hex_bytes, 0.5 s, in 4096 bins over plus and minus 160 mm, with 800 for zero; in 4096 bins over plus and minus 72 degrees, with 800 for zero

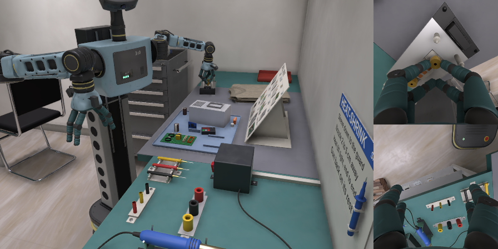R -304 382 792, 0 100 0, 60 0 80, 112, tips 19 -66 131, 19 66 131, -19 66 131, -19 -66 131. L 118 531 1847, -8 99 11, -79 0 -61, 14, tips 19 14 130, 19 -16 130, -19 -6 127, -19 6 127. Base. Camera 602, -1 42 91, 100 2 0

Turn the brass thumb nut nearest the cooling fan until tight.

80080080080080080000080080080080080080080080080080080080085C75A7FD8BA802D65FFF80384E82780078484380078583A800879839800800800
